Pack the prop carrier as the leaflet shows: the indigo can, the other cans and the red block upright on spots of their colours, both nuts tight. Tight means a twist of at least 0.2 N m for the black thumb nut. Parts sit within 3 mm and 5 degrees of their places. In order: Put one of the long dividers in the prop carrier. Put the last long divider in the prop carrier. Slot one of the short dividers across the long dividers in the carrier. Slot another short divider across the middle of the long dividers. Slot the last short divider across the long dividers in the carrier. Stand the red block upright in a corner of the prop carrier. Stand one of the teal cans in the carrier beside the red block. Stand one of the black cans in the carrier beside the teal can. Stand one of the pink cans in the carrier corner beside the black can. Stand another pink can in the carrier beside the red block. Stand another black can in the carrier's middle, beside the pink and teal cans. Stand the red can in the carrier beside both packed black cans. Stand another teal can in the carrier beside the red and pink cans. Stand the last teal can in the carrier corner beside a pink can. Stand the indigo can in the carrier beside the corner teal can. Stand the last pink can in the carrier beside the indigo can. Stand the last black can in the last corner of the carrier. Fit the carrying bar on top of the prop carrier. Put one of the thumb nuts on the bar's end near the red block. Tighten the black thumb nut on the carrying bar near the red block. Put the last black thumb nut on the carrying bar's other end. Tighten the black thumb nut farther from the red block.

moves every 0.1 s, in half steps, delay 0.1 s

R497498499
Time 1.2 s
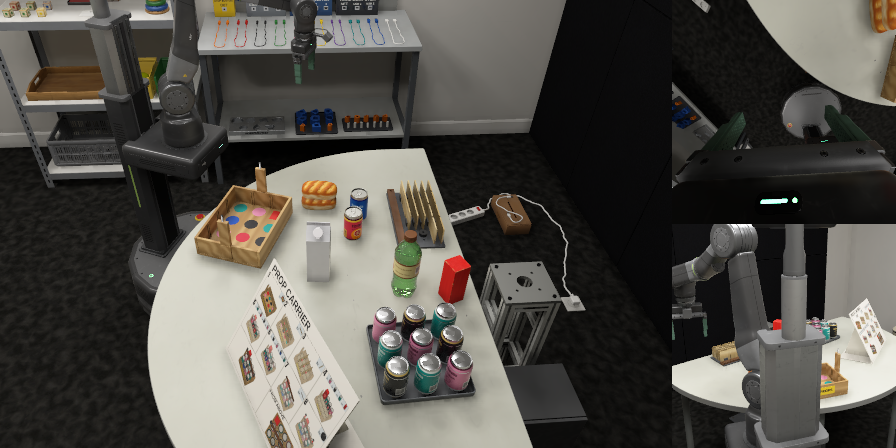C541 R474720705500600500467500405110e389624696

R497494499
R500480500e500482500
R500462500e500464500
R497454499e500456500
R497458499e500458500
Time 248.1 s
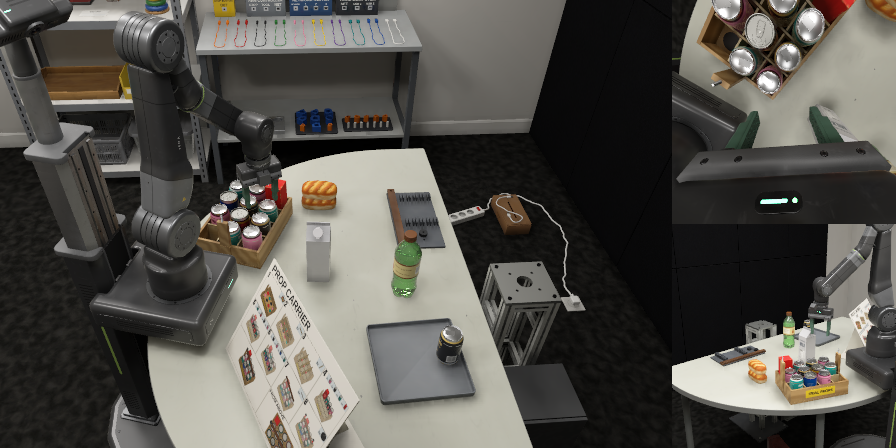C541 R458741548499600501588500547068e411611512

R606496424497502499500
R606496424
R606498424499500498503
R604498425
R604496425
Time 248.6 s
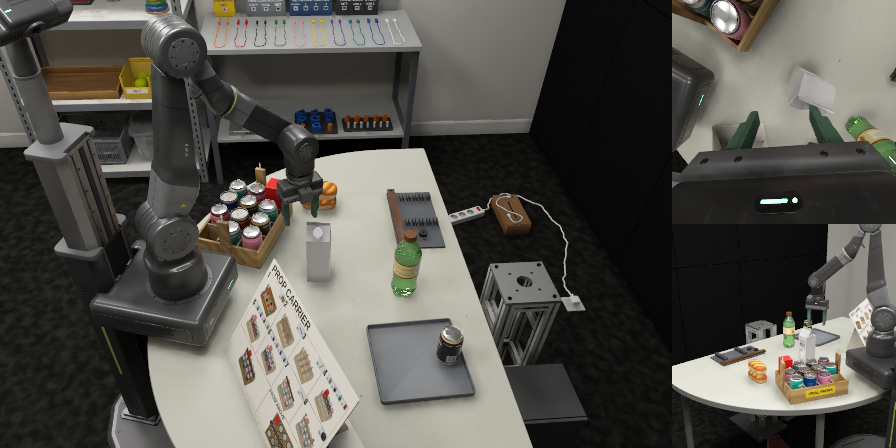C541 R486740528499600501589500546071e425613512

R604496425497502499500
R604498425
R604498425
R604498425
R604496425
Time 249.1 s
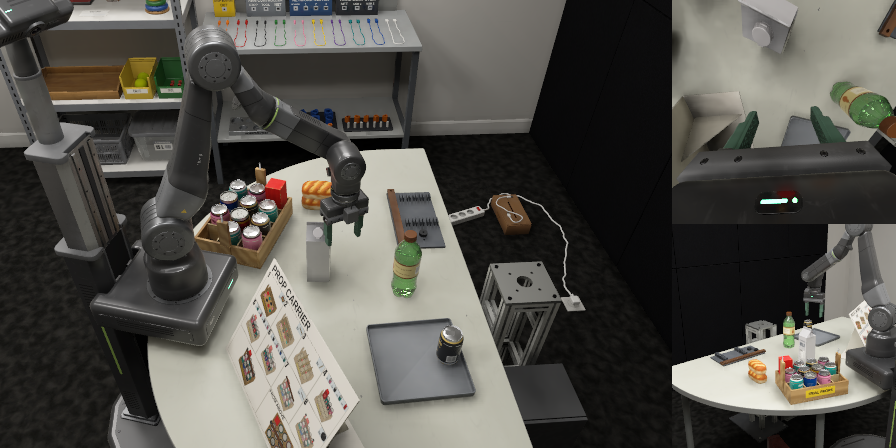C541 R514738508499600501589501545071e444619508

R604496425499500498503
R604498425
R602500425
R600504426499502498500
R600508426
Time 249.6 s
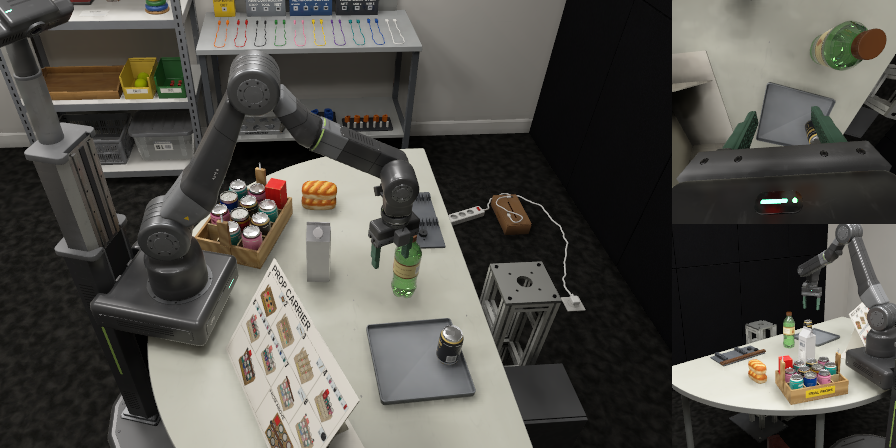C541 R540738490499600501589501545074e465630501

R600518426
R597528429
R589542435
R579556443
R557570459
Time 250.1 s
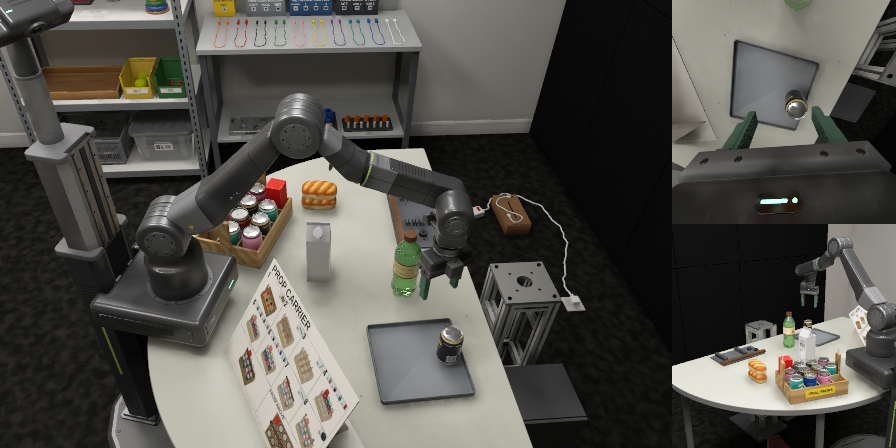C541 R568747469499600501590501544074e486652492

R535572474
R517556487
R505536496
R500516500
hold
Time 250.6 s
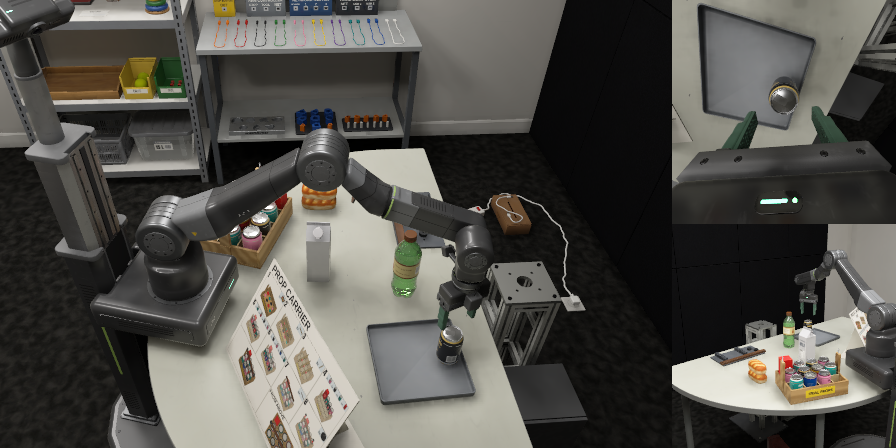C541 R573760465500600500590500544074e493662489

R498500501
hold
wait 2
R496498501
R495498504
hold
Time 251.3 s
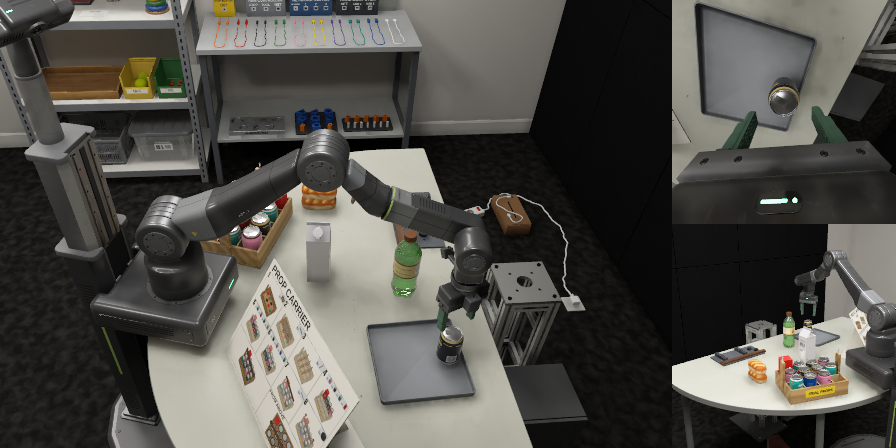C541 R573761466500600500590500544074e493661490

hold
hold
R497508499
R497520499
R498538501
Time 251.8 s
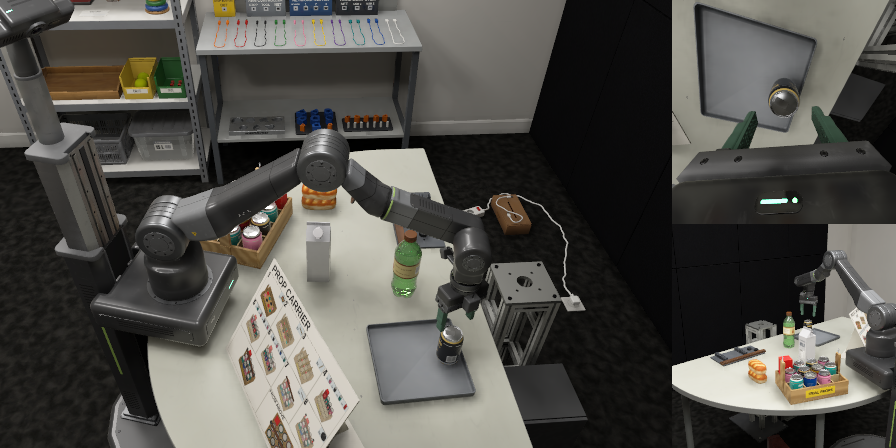C541 R573764466500600500590500544074e493662490

R498552501
R498556501
R497550499
R497534499
R497522499499502498476
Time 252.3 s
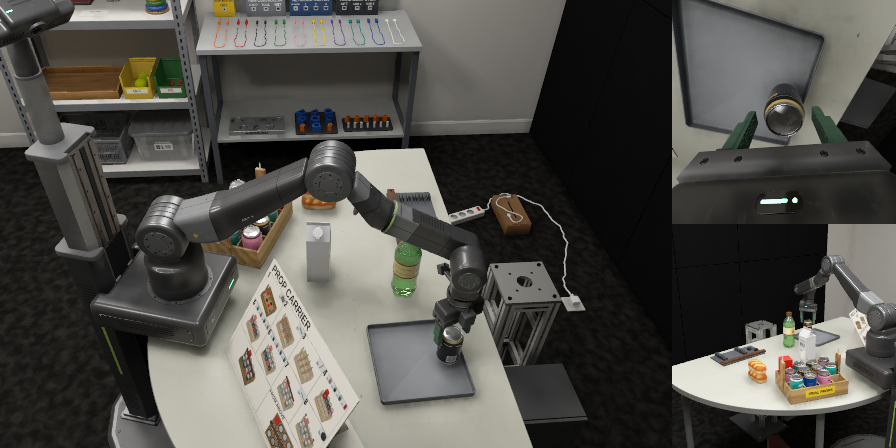C541 R573777466500600500590500544074e497669489

R498510501
R498502501500500500500
R500498500
hold
hold
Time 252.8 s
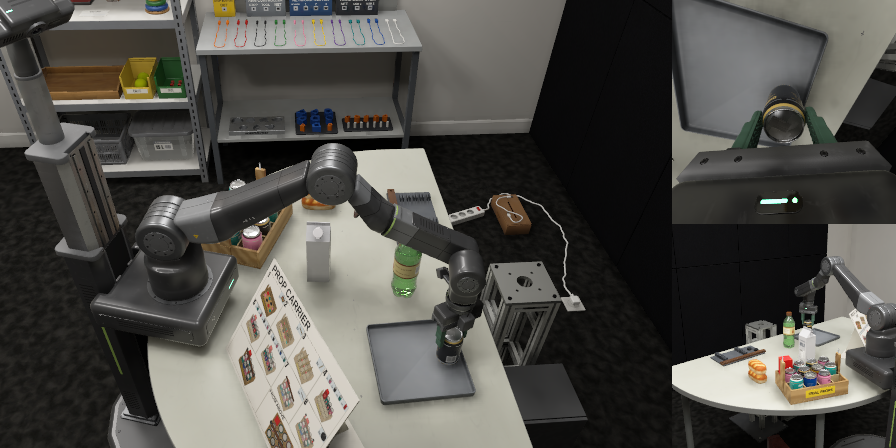C541 R573778466500600500590500544058e498670489

hold
R498500501
R498500501499500498490
hold
R498500501500500500500
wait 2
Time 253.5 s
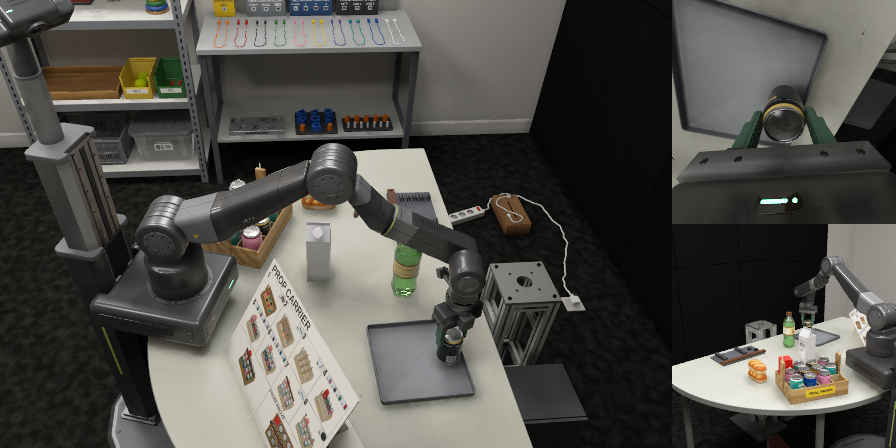C541 R573778466500600500590500544057e498670489

R498486501
R498468501
R497436499
R494410502
R482398509
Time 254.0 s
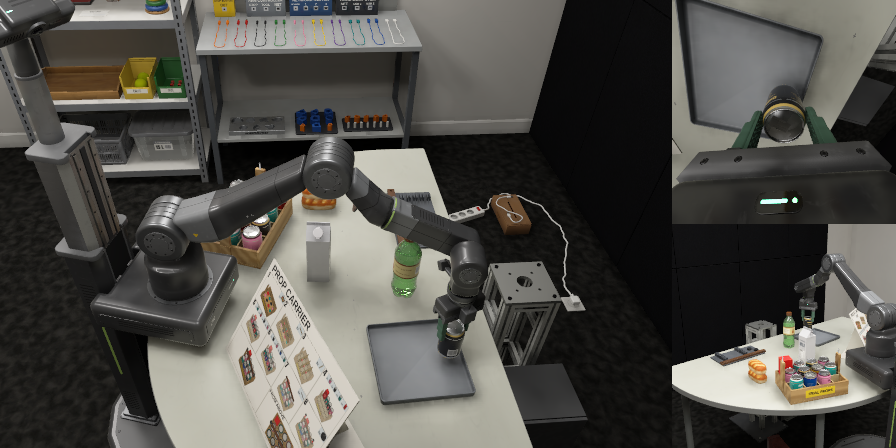C541 R572763466500600500590500544057e494663490

R465398520
R441404535
R421416547
R407430554
R400444559
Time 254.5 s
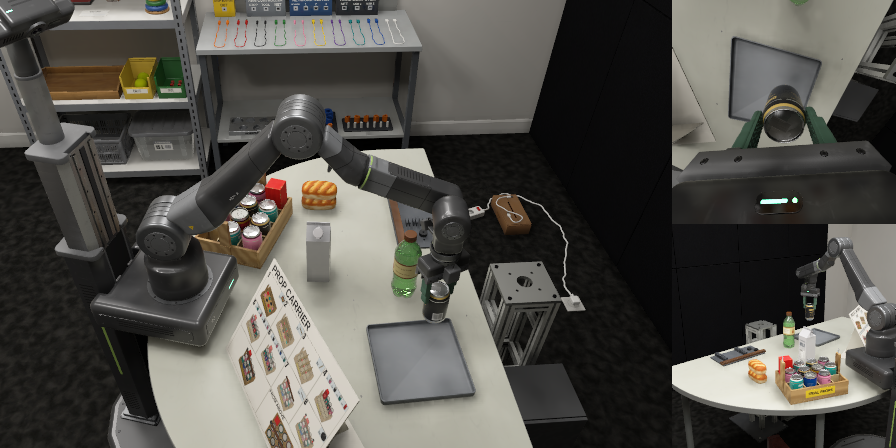C541 R553741478500600500590500544057e476640496

R395454563500498500500
R392462564
R390468565
R391474562
R392476564
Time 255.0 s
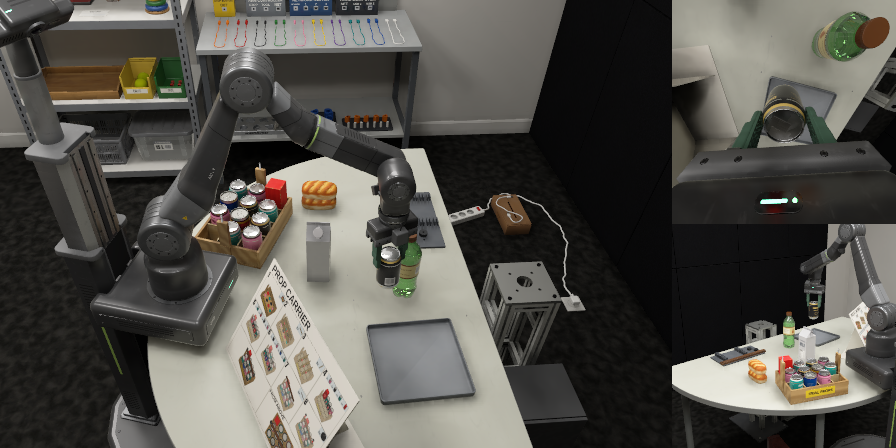C541 R527733493501600499590499545057e451622503

R390478565501498502500
R388478566
R390478565
R390478565
R390478565
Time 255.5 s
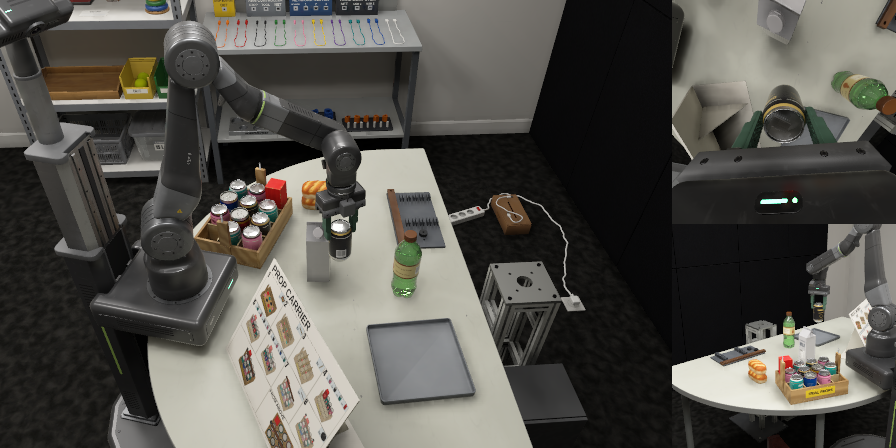C541 R495727513501600499589500545057e424612506

R390478565
R390478565
R390480565
R390480565501498502500
R390484565
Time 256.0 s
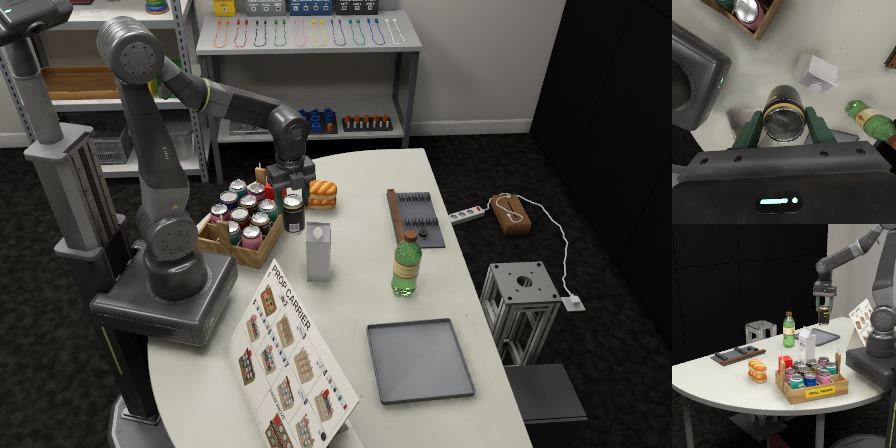C541 R465722531501600499589500546057e399609498

R390486565
R392492566
R390496567
R390504567503498501500
R392510566
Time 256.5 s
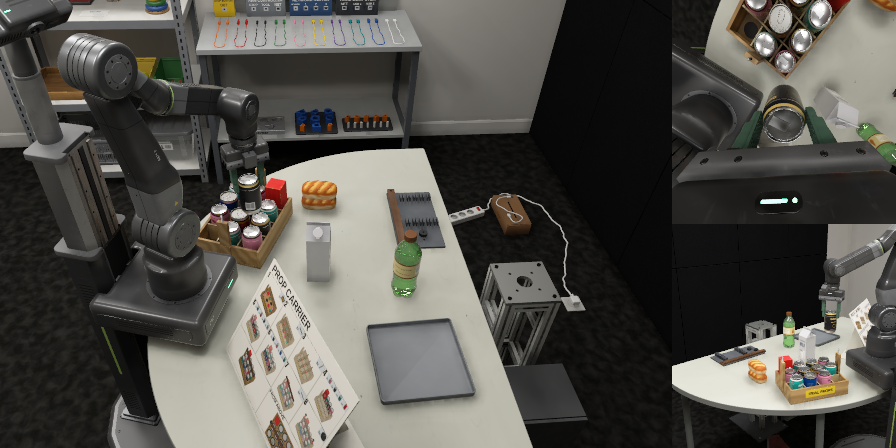C541 R435721548501600500588499547057e395611483

R394522565
R396536565
R407556559
R422572548
R446582533
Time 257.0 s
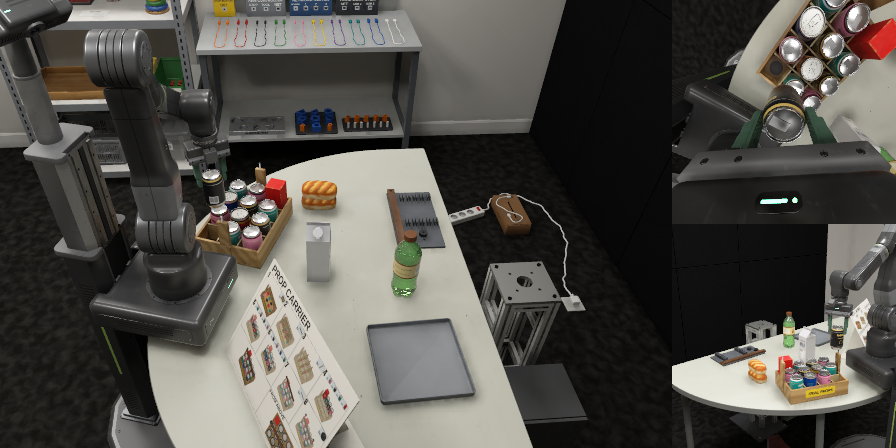C541 R411736563501600500588499547057e401609498

R467580521
R484562508
R494540502
R500518500
R502504499
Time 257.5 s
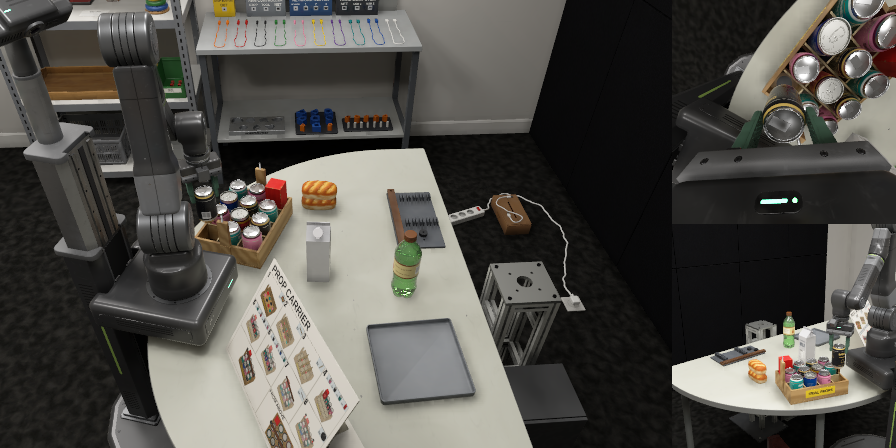C541 R407748565500600500588500547057e398611517

hold
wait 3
R502500499
R503500497
hold
hold
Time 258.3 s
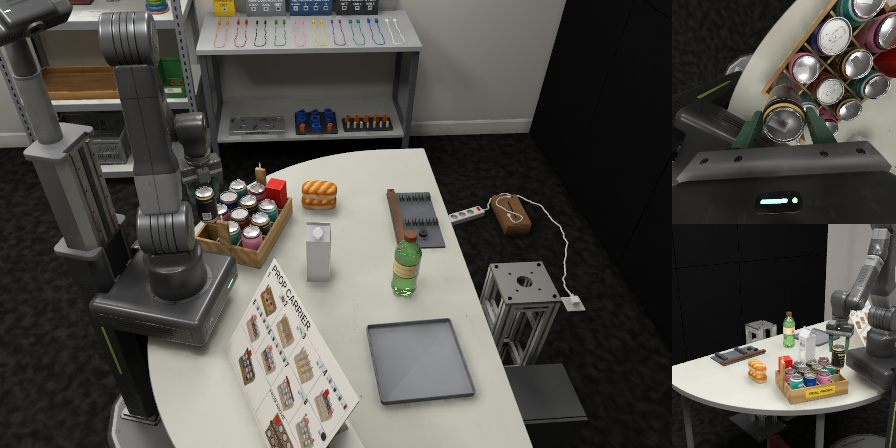C541 R408748565500600500588500547057e398611517

R502498499
hold
R502504499
R499514498
R499530498
R501548497
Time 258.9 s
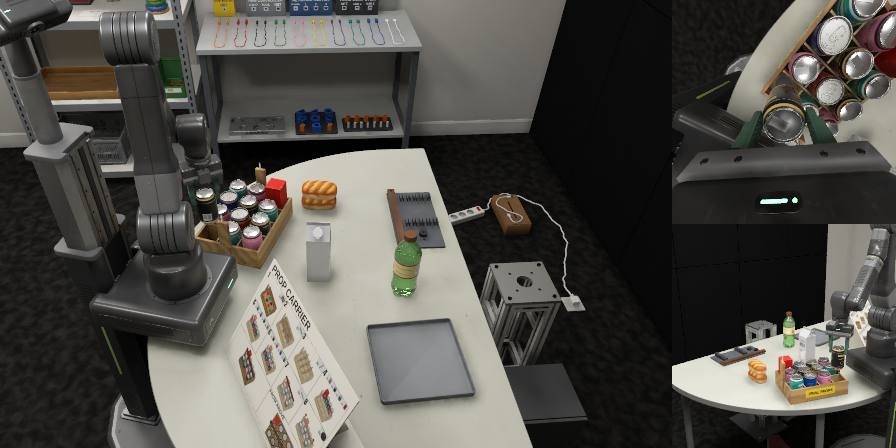C541 R408751565500600500588500547057e397612522

R501552497
R502544499
R502534499
R501530497
R500536496
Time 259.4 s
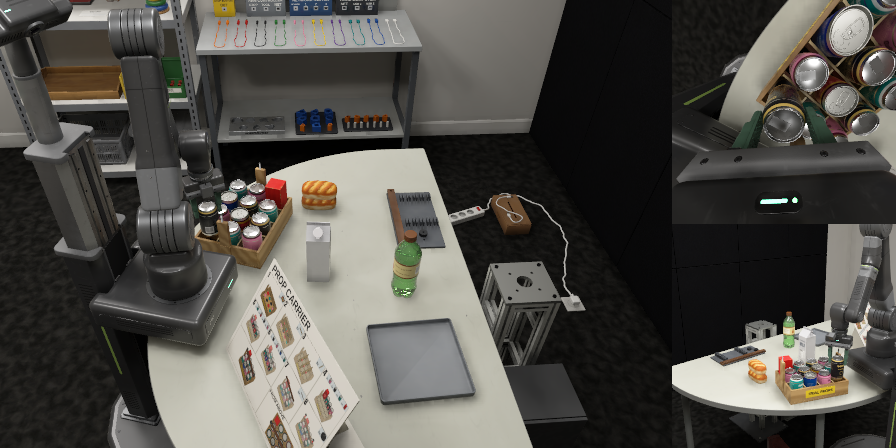C541 R408763565500600500588500547057e395617539

R501548497
R501548497
R501538497
R501526497
R501518497
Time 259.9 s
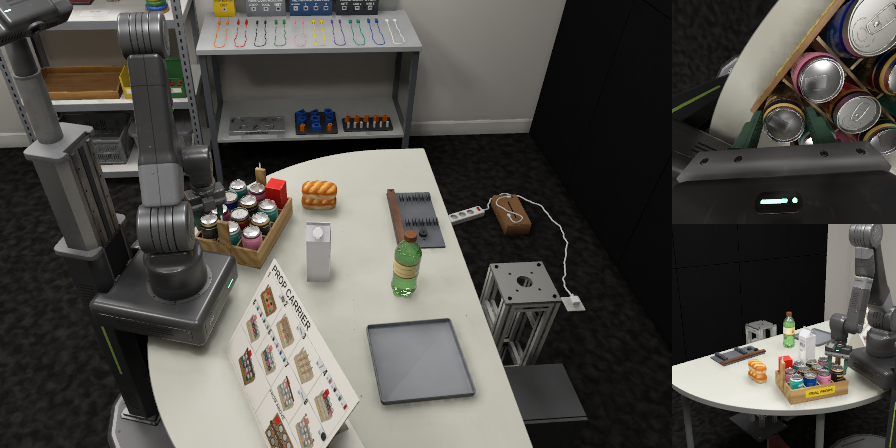C541 R408775565500600500588500547057e393626556

R499510498
hold
hold
R501498497
hold
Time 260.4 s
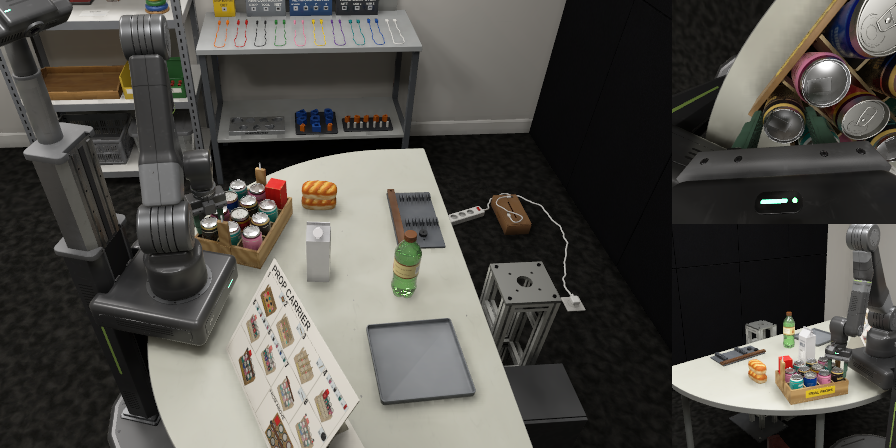C541 R408776565500600500588500547057e392627557

hold
hold
R501500497500500500510
R502500499500500500508
hold
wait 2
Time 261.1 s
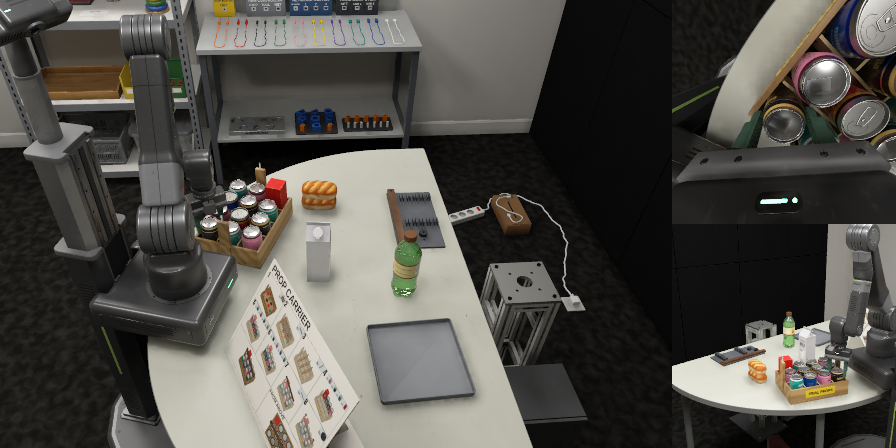C541 R408776565500600500588500547066e392627557

hold
hold
hold
R499486498
R499472498500500500496
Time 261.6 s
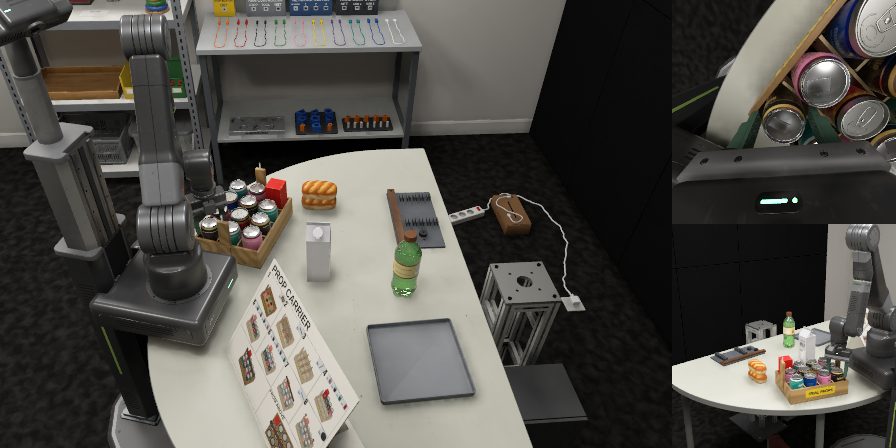C541 R408774565500600500588500547065e393626556

R503456497
R511446500501500502492
R534450506501502502500
R561464514500506500496
R589480522499508498500
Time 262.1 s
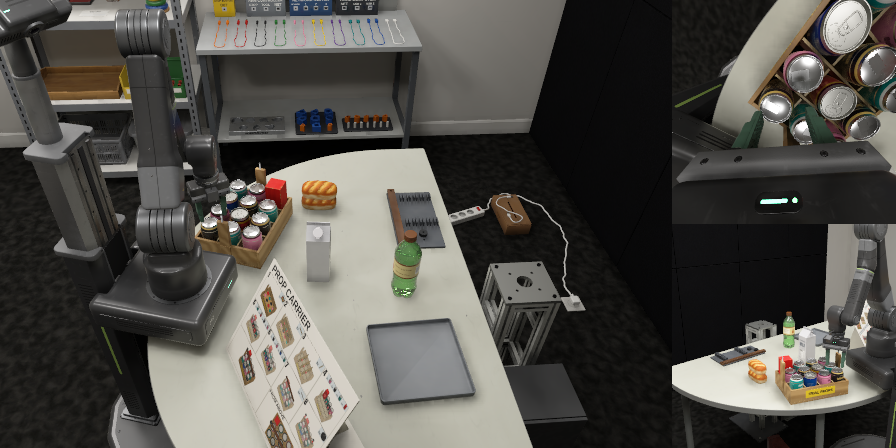C541 R415763567500600500589500545053e400617540

R612492531500508500496
R623500533500510500500
R627504531499512498496
R627504531499510498500
R627504531499510498497
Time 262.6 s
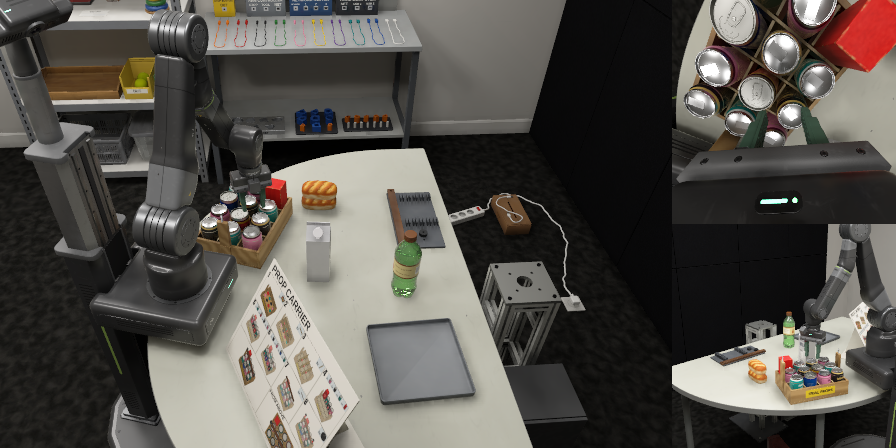C541 R450763576499600500593501536042e419621545

R627506531499510498500
R627506531501510497500
R627504531501512497500
R625504532499512498500
R625506532499510498500
